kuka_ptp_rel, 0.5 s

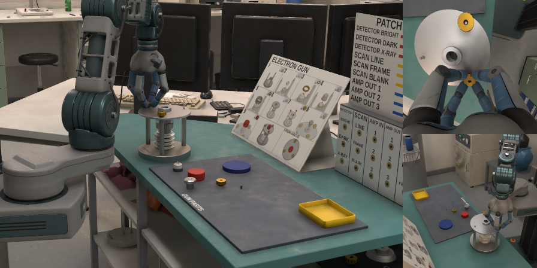R joints -34 -30 13 93 -1 74 -84, 364 433 158, 0 0 -100, -85 53 0, 20, tips 0 -20 156, 19 0 157, 0 19 157, -20 0 157. Torso joints 586. Base. Camera 216 -1446 625, 16 94 -29, 99 -16 2

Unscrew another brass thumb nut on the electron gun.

PTP_REL {A1 5.89, A2 -8.14, A3 2.29, A4 -3.12, A5 -0.02, A6 1.01, A7 -50.70}
GRIP(5.2)
